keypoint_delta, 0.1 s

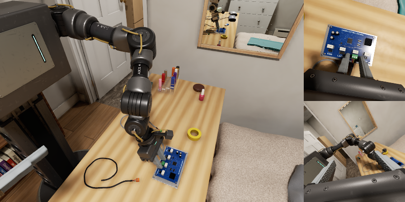R -235 225 185, 50 7 86, 79 37 -49, 110. L 25 615 351, 38 91 -17, -40 0 -92, 27. Camera 646, -1 65 76, 100 2 0

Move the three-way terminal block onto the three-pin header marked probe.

R500500500 L494485503499500495502501504
